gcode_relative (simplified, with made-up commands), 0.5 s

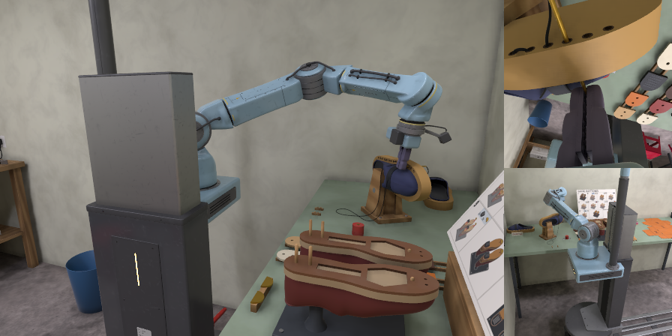R 155 -602 1003, 8 13 -99, -87 -48 -13, 1. Base. Camera -826 -557 1222, 90 36 -24, 37 -93 -2

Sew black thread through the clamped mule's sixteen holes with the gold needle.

G91 G1 X-16.3 Y28.1 Z-5.8 A0.0 B0.0 C0.0 S0.0
